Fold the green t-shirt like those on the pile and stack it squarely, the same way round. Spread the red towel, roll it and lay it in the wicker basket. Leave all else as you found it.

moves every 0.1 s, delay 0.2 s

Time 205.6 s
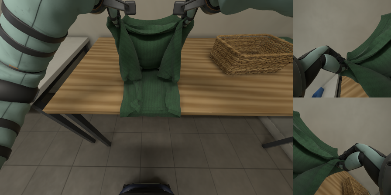C552 R531525342500584554500446584001t512530604i518543606m504546605e599511270 L478525342500585553500553415000t513470605i519458606m503457607e419545287 E500530

hold
hold
hold
hold
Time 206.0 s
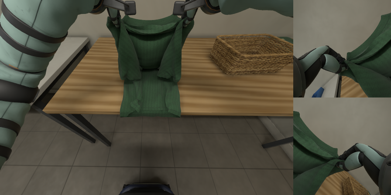C552 R531525342500584554500446584001t512530604i518543606m504546605e599511270 L478525342500585553500553415000t513470605i519458606m503457607e419545287 E500530

hold
hold
hold
hold
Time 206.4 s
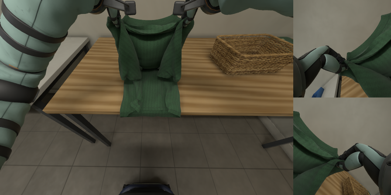C552 R531525342500584554500446584001t512530604i518543606m504546605e599511270 L478525342500585553500553415000t513470605i519458606m503457607e419545287 E500530

hold
hold
hold
hold
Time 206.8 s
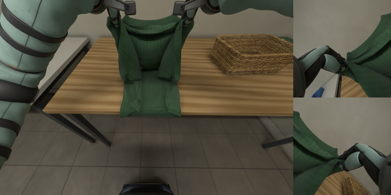C552 R531525342500584554500446584001t512530604i518543606m504546605e599511270 L478525342500585553500553415000t513470605i519458606m503457607e419545287 E500530

hold
hold
hold
hold
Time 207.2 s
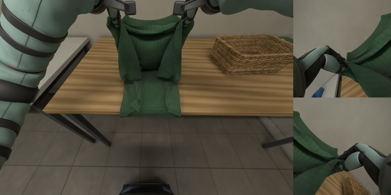C552 R531525342500584554500446584001t512530604i518543606m504546605e599511270 L478525342500585553500553415000t513470605i519458606m503457607e419545287 E500530

hold
hold
hold
hold
hold
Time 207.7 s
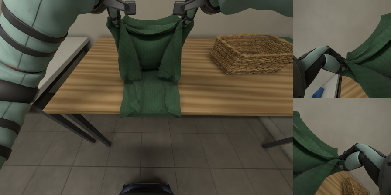C552 R531525342500584554500446584001t512530604i518543606m504546605e599511270 L478525342500585553500553415000t513470605i519458606m503457607e419545287 E500530

L500499499
R500500499 L500500499
Re499499501 Le499500498
Re499495500 Le498498495
R499498498e498492499 L500499498e497496493
R499500498e498491499 Le496495491
